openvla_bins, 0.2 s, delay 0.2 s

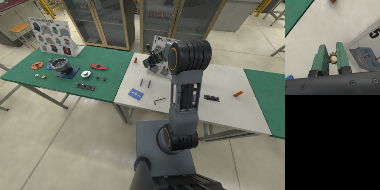R 30 -256 776, -39 -5 92, 81 -50 31, 18. Base. Camera 661, 0 -51 -86

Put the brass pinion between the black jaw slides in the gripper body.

165 145 109 129 137 141 0 128 128 128
